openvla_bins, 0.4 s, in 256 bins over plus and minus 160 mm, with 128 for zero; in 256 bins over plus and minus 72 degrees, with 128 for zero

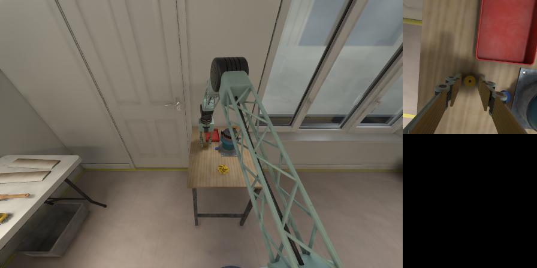R 37 88 1185, 0 79 61, 100 0 0, 44. Base. Camera 830, 0 -79 -61

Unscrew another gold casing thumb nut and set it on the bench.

128 72 85 128 159 152 64 128 128 128
